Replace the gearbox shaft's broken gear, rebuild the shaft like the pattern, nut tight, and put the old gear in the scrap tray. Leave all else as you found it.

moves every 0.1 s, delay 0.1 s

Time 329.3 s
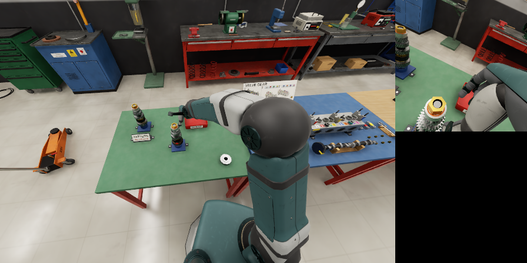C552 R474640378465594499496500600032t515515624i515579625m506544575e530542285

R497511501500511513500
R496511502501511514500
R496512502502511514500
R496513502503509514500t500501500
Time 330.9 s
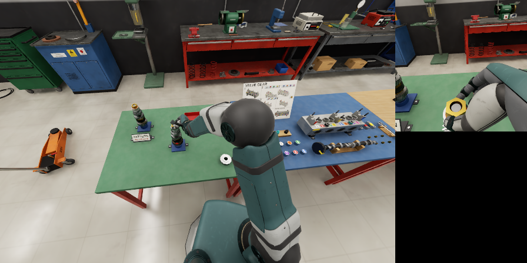C552 R466652382433572517525500597018t515524625i516569626m506544574e524550293

Rt501512497i501487496m500500499
Rt502524492i503476491m500500497
Rt503534488i505469486
Ri505470487m500500497
Ri506470487m500500497
Rm500500497
Rm500500497
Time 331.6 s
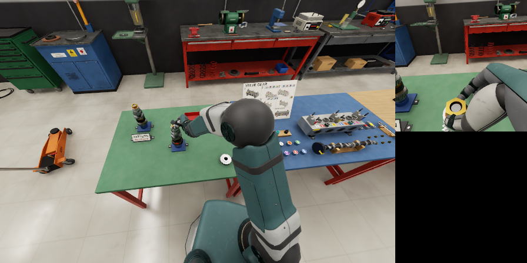C552 R466652382433572517525500597015t516525624i515566625m506544569e524550293

hold
Rm500500497
R500499500499497494500
R499498500498493488500m500500497
R498498501497491486500
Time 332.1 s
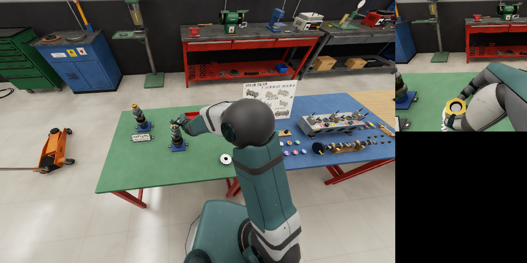C552 R466652382439578513520500598015t517525624i515566625m507544566e524550293

R498498501498490486500t501533487m500501498
R498498500499489486500
R497498500499488486500
R496498500499487486500t497533487m500501499
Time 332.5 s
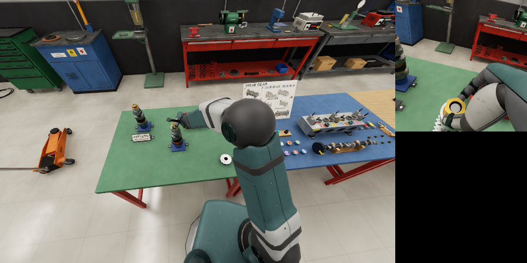C552 R466652382453588504507499600016t520524625i515565625m507545564e524550293

R496498499500487487500
R496498499501487488500t494534487m500500499
R496498499501486488500
R496498499501486488500
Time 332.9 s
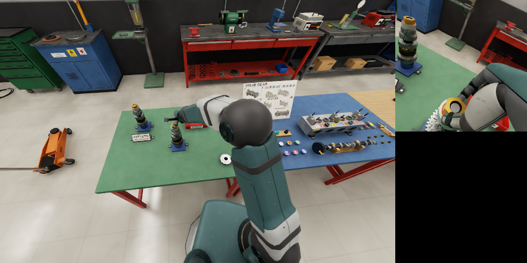C552 R466652382470595497488499599016t521524625i515565625m507545563e523550294

R496498499502486489500
R496499498503485490500t493533487
R497499498504485490500
R497499499504485490500
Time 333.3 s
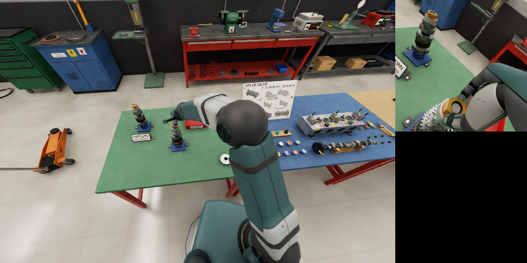C552 R465652382489599496465499594015t516525624i515566625m507545562e522552294

R498500499504485490500
R499500499505485491500
R500500500505487492500t500525492i504476491
R501499500503492495500t501508498i502492498
